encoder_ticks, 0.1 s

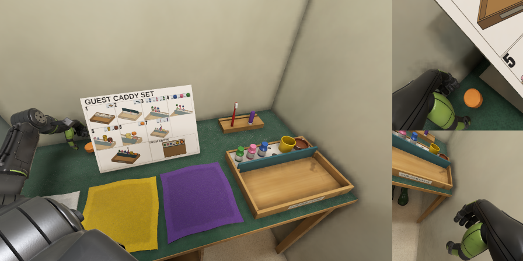R joints 2 54 24 125 64 -93 5, 385 -380 196, 0 -3 -100, 97 24 -1, 42, tips 15 18 124, 21 75 125, 4 75 125, -12 76 122, -28 78 109. L joints -15 55 48 68 59 -66 -17, 304 740 70, 2 -3 -100, -87 -50 0, 63, tips 15 -8 125, 21 -86 126, 3 -86 126, -13 -85 122, -27 -85 110. Torso joints 433. Base. Head 30 42. Camera 93 43 609, 64 37 -67, 50 -87 0
2076,2660,2316,3475,2776,985,2102,42,15,18,124,21,75,125,4,75,125,-12,76,122,-28,78,109,1881,2676,2598,2818,2722,1303,1857,63,15,-8,125,21,-86,126,3,-86,126,-13,-85,122,-27,-85,110,433,0,0,2048,2390,2527

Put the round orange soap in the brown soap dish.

2076,2660,2316,3475,2776,985,2102,42,15,17,124,21,75,125,4,76,125,-12,76,122,-28,78,109,1906,2669,2558,2817,2705,1322,1881,63,15,-8,125,21,-86,126,4,-86,126,-13,-86,122,-27,-89,109,433,0,0,2048,2389,2526
